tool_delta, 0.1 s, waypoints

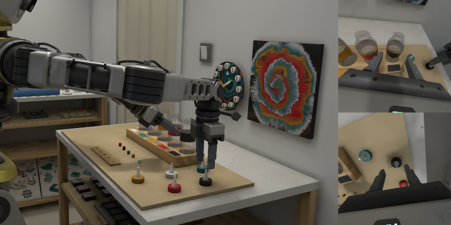R 116 367 1049, 0 100 1, 43 1 -90, 52. L 25 319 1221, 80 57 19, 23 0 -97, 62. Base. Camera 448, 1 21 98, 100 -3 0

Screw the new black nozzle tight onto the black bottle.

R500504505500500501500 L494499504500500500500
